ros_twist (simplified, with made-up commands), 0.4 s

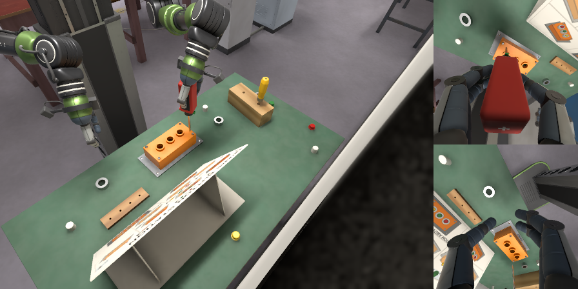R 234 -202 1027, 0 0 -100, -90 43 0, 32, tips 0 -25 146, 12 24 147, -12 24 146. L 351 56 1084, -16 -6 -99, 40 -92 -1, 35, tips 0 26 144, 12 -26 146, -12 -26 146. Base. Camera 778 -320 1604, -38 48 -79, 73 68 6

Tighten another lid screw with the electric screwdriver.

right_twist: {linear: {x: 0.001, y: -0.001, z: 0.000}, angular: {x: 0.00, y: 0.00, z: 0.00}}
right_gripper: {position: 0.032}
right_thumb: {thumb_x: 0.000, thumb_y: 0.000, thumb_z: 0.000}
right_index: {index_x: 0.000, index_y: 0.000, index_z: 0.000}
right_middle: {middle_x: 0.000, middle_y: 0.000, middle_z: 0.000}
left_twist: {linear: {x: 0.001, y: -0.259, z: 0.007}, angular: {x: 0.01, y: 0.00, z: -0.53}}
left_gripper: {position: 0.020}
left_thumb: {thumb_x: 0.000, thumb_y: 0.000, thumb_z: 0.000}
left_index: {index_x: 0.000, index_y: 0.000, index_z: 0.000}
left_middle: {middle_x: 0.000, middle_y: 0.000, middle_z: 0.000}
cmd_vel: {linear: {x: 0.000, y: 0.000}, angular: {z: 0.000}}
